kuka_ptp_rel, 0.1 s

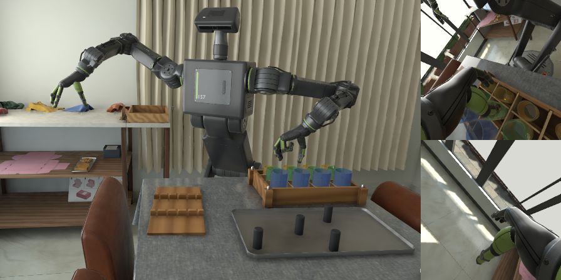R joints 31 120 -37 119 77 -54 63, 354 -524 1008, 0 0 -100, 78 -63 0, 96, tips 15 -12 123, 21 106 124, 4 106 125, -13 107 122, -28 104 102. L joints 107 111 -116 124 116 -79 -83, 211 360 870, -1 -1 -100, 4 100 -1, 53, tips 15 -13 125, 24 -81 126, 6 -80 125, -10 -41 61, -22 -41 55. Torso joints 375. Base. Camera 1437 520 1219, -91 -35 -24, -37 93 4

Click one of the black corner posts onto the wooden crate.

L: PTP_REL {A1 0.33, A2 -1.68, A3 1.28, A4 -3.70, A5 1.10, A6 0.62, A7 1.95}
L: GRIP(52.2)
L: SET_ring({ring_x 0.1, ring_y -0.7, ring_z 2.2})
